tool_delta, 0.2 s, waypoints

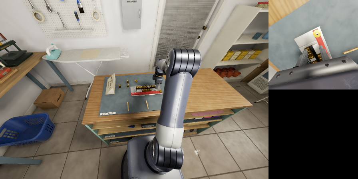R 197 582 559, 0 100 0, -5 0 -100, 41. Base. Head -6 49. Camera 655, 0 75 66, 100 0 0

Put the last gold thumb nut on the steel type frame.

R480491500500500450500 B500500500
